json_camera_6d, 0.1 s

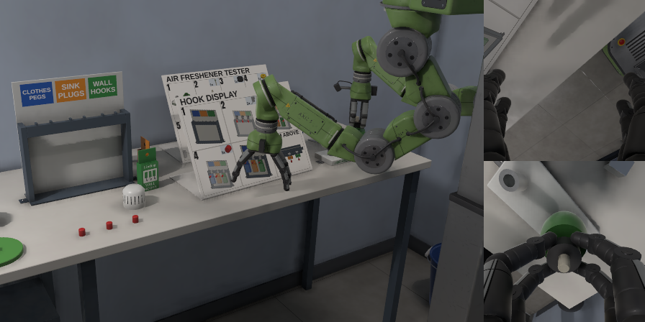R 395 -129 1895, -3 93 38, 15 -37 92, 14, tips 19 -15 145, 18 15 145, -18 14 145, -18 -15 145. L 54 51 1528, -7 90 43, 97 15 -17, 126, tips 18 74 147, 18 -74 147, -18 -74 147, -18 74 147. Base. Camera 691, 3 -93 -37
{"right": {"position": [0.395, -0.129, 1.895], "rotation": [-0.989, -0.081, 0.124, 0.146, -0.367, 0.919], "gripper": 0.014, "thumb": [0.019, -0.015, 0.145], "index": [0.018, 0.015, 0.145], "middle": [-0.018, 0.014, 0.145], "ring": [-0.018, -0.015, 0.145]}, "left": {"position": [0.054, 0.051, 1.528], "rotation": [0.220, -0.403, 0.888, 0.973, 0.153, -0.172], "gripper": 0.126, "thumb": [0.018, 0.074, 0.147], "index": [0.018, -0.074, 0.147], "middle": [-0.018, -0.074, 0.147], "ring": [-0.018, 0.074, 0.147]}, "base": [0.000, 0.000, 0.000]}

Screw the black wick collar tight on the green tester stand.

{"right": {"position": [0.395, -0.129, 1.895], "rotation": [-0.990, -0.079, 0.120, 0.141, -0.369, 0.919], "gripper": 0.014, "thumb": [0.019, -0.016, 0.145], "index": [0.018, 0.016, 0.145], "middle": [-0.018, 0.015, 0.145], "ring": [-0.018, -0.015, 0.145]}, "left": {"position": [0.053, 0.051, 1.528], "rotation": [0.220, -0.404, 0.888, 0.973, 0.153, -0.172], "gripper": 0.126, "thumb": [0.018, 0.074, 0.147], "index": [0.018, -0.074, 0.147], "middle": [-0.018, -0.074, 0.147], "ring": [-0.018, 0.074, 0.147]}, "base": [0.000, 0.000, 0.000]}
